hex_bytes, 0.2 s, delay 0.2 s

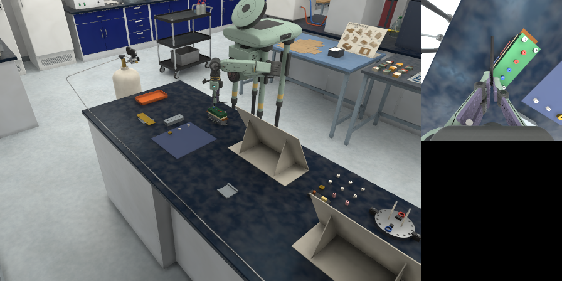R 28 907 1805, 0 100 -1, -26 0 -97, 4. Base. Camera 1027, 0 56 83, 100 0 0

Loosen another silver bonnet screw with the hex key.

7F17DF7FF7FB7FB2A7FFF800800800
